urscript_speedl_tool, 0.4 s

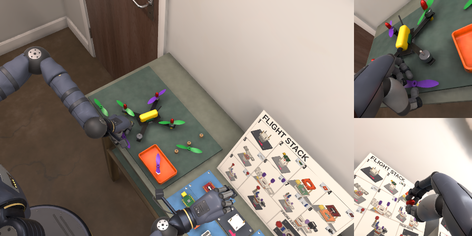R 217 1038 397, 74 55 37, 49 -83 25, 5, tips 14 36 124, 24 56 125, 6 56 125, -10 43 56, -22 42 51. L -130 1239 700, 0 100 0, -57 0 -82, 10, tips 18 -29 107, 18 -65 108, 7 -44 74, -10 -41 66, -21 -39 59. Camera 1246, 5 84 54, 100 -6 0

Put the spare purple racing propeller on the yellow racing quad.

speedl(in_tool([0.000, 0.000, 0.000, 0.00, 0.00, 0.00]), a=5) # right
rq_move(255) # right
set_thumb([0.000, 0.000, 0.000]) # right
set_index([0.000, 0.000, 0.000]) # right
set_middle([0.000, 0.000, 0.000]) # right
set_ring([0.000, 0.000, 0.000]) # right
set_little([0.000, 0.000, 0.000]) # right
speedl(in_tool([0.002, -0.001, 0.008, 0.00, 0.00, 0.00]), a=5) # left
rq_move(245) # left
set_thumb([0.000, -0.013, 0.001]) # left
set_index([0.001, 0.013, 0.000]) # left
set_middle([0.000, 0.000, 0.000]) # left
set_ring([0.000, 0.000, 0.000]) # left
set_little([0.000, 0.000, 0.000]) # left
